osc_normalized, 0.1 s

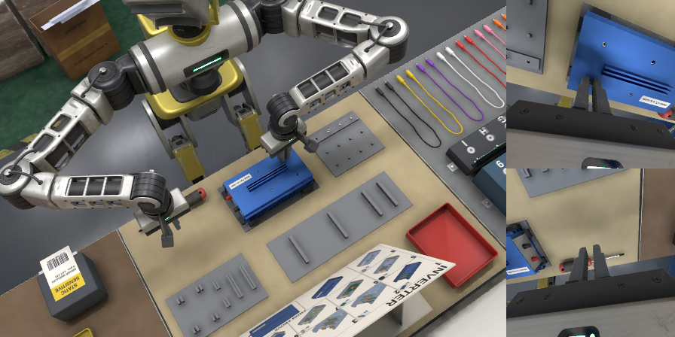R 368 -250 120, 0 0 -100, 5 -100 0, 11. L 314 89 72, 0 -1 -100, 14 -99 1, 8. Base. Camera 835 -209 1155, -43 17 -89, 48 87 -7

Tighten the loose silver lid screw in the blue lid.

[0.000, 0.000, 0.000, 0.000, 0.000, 0.000, 0.80, 0.002, -0.002, 0.000, 0.002, 0.001, -0.327, 1.00, 0.000, 0.000, 0.000]
